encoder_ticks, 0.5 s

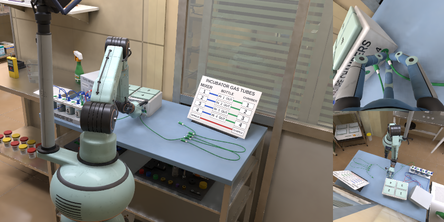R joints -19 49 114 29 -49 157, 615 129 39, 86 -7 -51, -51 -20 -83, 7, tips 0 -13 144, 8 5 145, -10 7 146. Torso joints 314. Base. Camera -1013 -704 897, 84 35 -42, 41 -91 5
1830,2602,3346,2375,1496,3838,7,0,-13,144,8,5,145,-10,7,146,314,0,0,2048

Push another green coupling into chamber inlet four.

1837,2614,3322,2372,1508,3833,9,0,0,137,-18,-3,127,17,-7,127,314,0,0,2048
